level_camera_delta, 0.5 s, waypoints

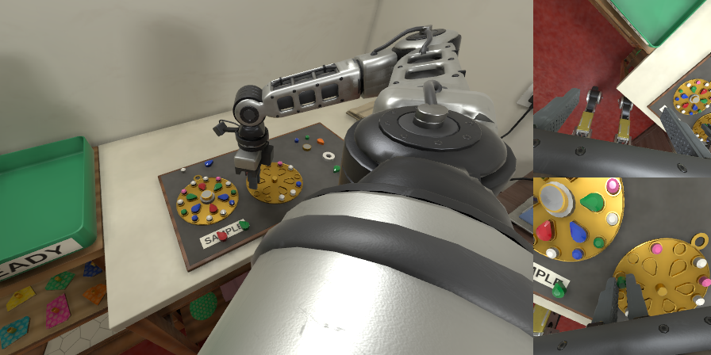R -31 417 401, 0 100 0, 26 0 97, 12. L -359 163 141, 0 100 0, 50 0 87, 110. Base. Head -60 45. Camera 1252, 0 71 71, 100 0 0

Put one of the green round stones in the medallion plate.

R505512494500500500488 L500500500 B500500500 E500500
